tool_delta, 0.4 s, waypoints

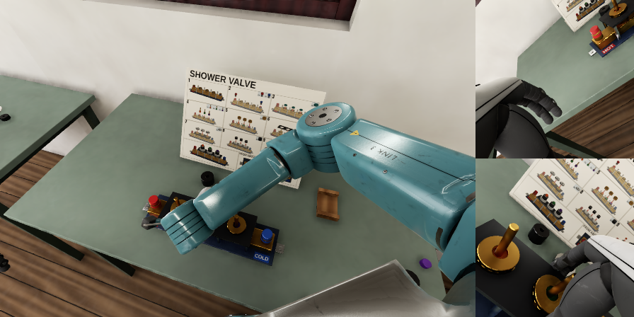R -80 553 267, -7 100 3, 30 -1 95, 79, tips 15 -1 125, 24 94 128, 7 92 125. L -466 467 86, 0 100 0, -13 0 -99, 56, tips 15 -11 124, 24 -82 126, 6 -83 125. Base. Head -19 50. Camera 621, 0 77 64, 100 0 0

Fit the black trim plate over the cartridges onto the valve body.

R500500501500500500505t500497500i500502500m500503500 L500500500500500500499t501501500i500500500m500500500 B500500500
